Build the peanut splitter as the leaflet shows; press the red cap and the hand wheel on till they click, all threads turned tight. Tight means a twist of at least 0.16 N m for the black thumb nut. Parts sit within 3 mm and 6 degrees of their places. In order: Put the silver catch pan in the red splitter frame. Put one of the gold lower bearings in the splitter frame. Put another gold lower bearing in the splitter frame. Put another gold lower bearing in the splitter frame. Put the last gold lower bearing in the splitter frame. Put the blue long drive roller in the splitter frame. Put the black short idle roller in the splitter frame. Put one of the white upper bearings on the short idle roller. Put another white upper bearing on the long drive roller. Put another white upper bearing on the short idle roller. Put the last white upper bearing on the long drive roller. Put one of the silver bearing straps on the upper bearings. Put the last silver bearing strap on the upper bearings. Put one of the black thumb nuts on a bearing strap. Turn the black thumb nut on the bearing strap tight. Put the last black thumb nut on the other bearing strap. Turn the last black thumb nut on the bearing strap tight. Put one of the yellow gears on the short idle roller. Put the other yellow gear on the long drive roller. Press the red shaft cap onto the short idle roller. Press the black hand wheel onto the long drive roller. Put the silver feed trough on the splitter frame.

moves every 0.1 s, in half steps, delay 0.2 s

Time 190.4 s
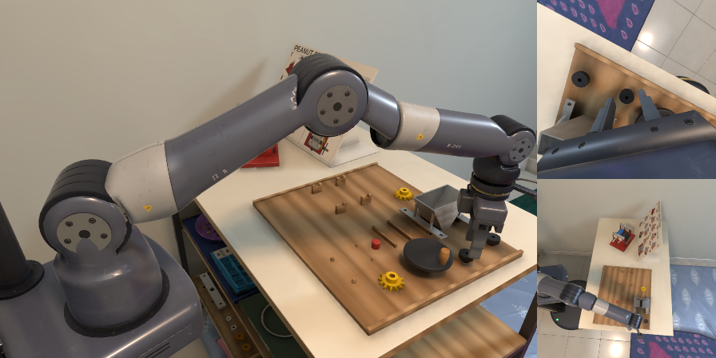C531 R595640401500600500469500405042e517551383

hold
hold
hold
R496498502
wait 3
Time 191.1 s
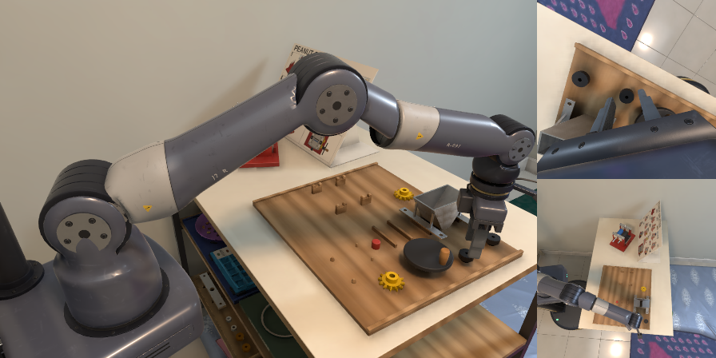C531 R595640402500600500469500405042e517550383

R496514502
R492530504
R494534502
R496526500
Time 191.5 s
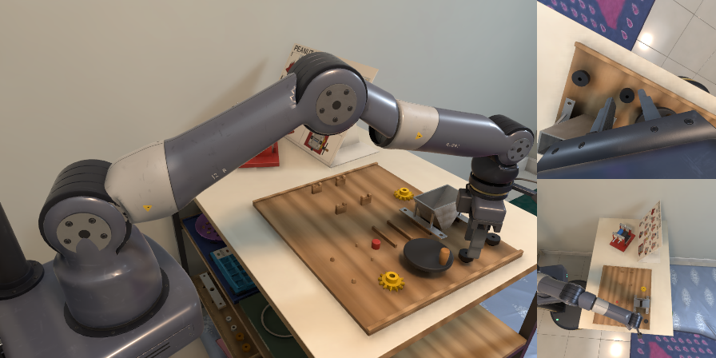C531 R595641402500600500469500405042e517551384

R498516500
R498504500
hold
R498496498498500500460
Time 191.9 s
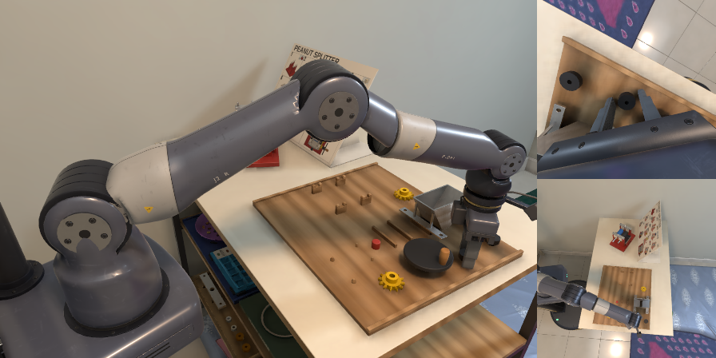C531 R594647402500600500469500405042e518553384

R498498498498500500460
R498498500500500500463
hold
hold
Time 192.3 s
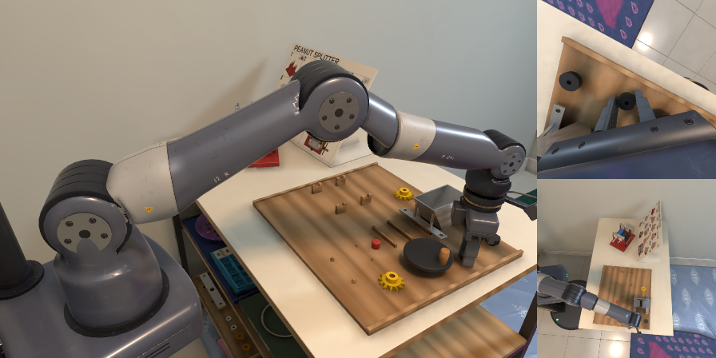C531 R594647402500600499469499405028e518553384

hold
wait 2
R498480500
R498462500
R498458500
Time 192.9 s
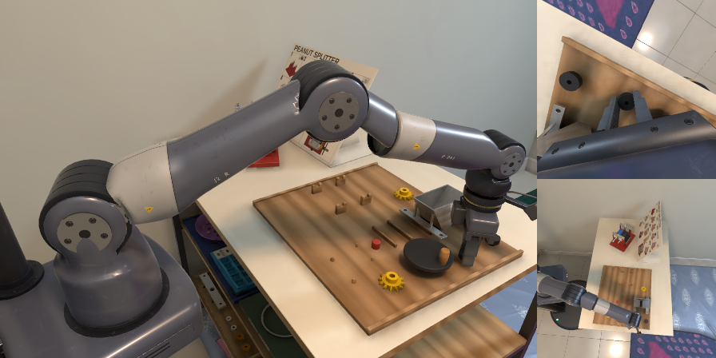C531 R594647402500600500469500405026e518553384

R498464500
R498478500
R498492498
hold
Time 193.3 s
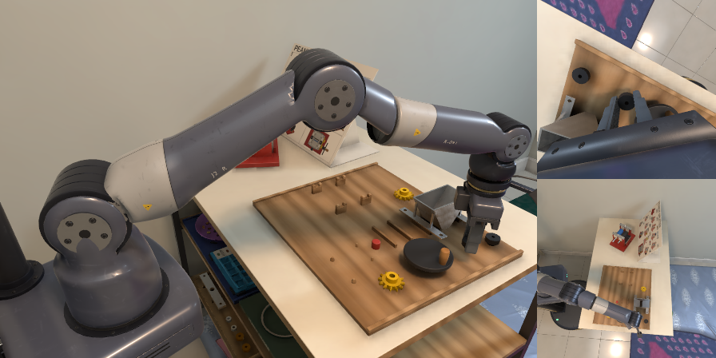C531 R594638402500600500469500405026e517549384

hold
R498498500
B500502500
B500504500
B500504500
hold
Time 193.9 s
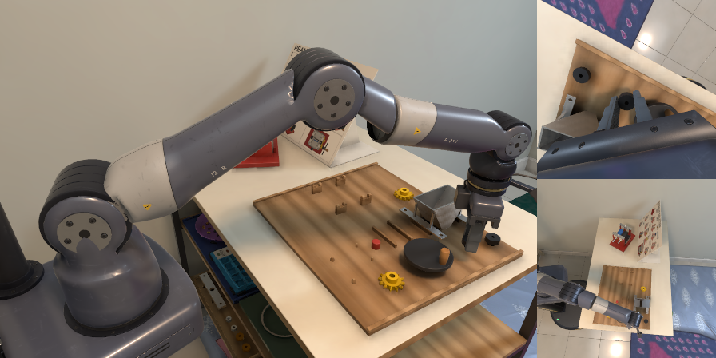C531 R594638403500600500469500405026e516549384

hold
hold
hold
R482476516500486500500
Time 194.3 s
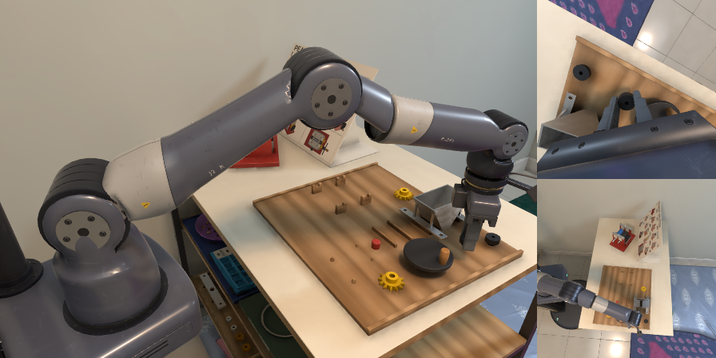C531 R593638403500600500469500405026e516549385

R466452534500468500500
R454430548500456500500
R446420556500448500500
R440414560500444500500
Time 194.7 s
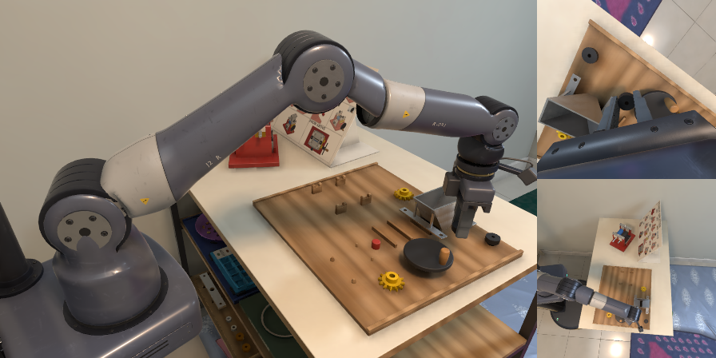C531 R589631408500600500485500401026e513544386

R438416562500444500500
R436424566500440502500
R434436568500436502500
R432450570500434500500
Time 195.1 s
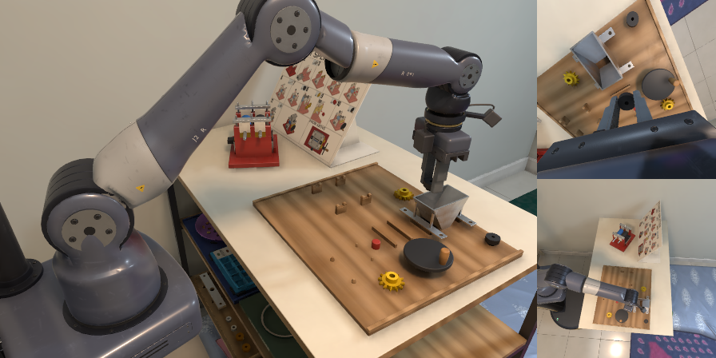C531 R576613422501600500528500404026e501528391

R430462572500434500500
R430472572500434502500
R430478572502434502500
R432480572502434500500
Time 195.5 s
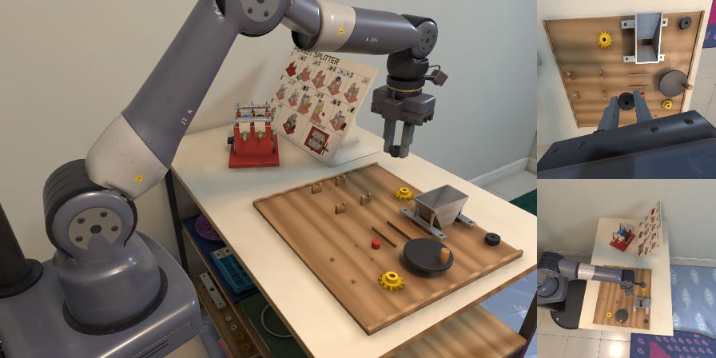C531 R561603438500600499571499430026e491520397

R432482570500434500500
R430484572500434500500
R432488570500434500500
R432492570500434500500
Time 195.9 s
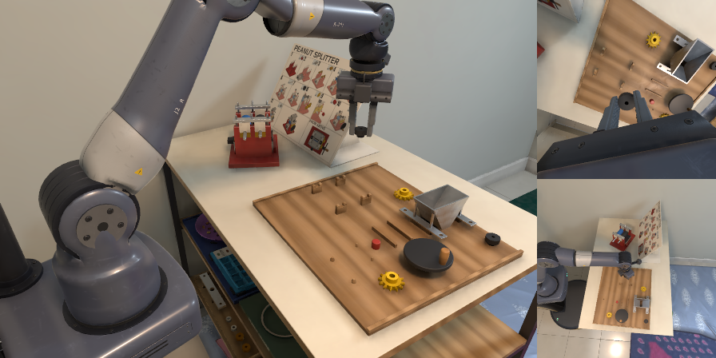C531 R546599454500600500597500474026e482516403

R432496572502434500500
R432500572502434500500
R432504570500434500500
R432504570500434500500
